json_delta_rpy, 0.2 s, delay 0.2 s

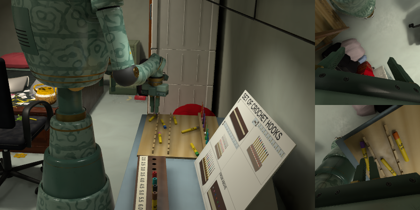R 334 -145 51, 0 0 -100, 55 -83 0, 10. L 300 211 83, 0 0 -100, 0 100 0, 110. Base. Camera -597 -1326 566, 59 74 -31, 78 -62 2

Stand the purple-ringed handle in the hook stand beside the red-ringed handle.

{"right": {"position": {"x": -0.7, "y": -0.2, "z": -7.3}, "grip": 0.00}}
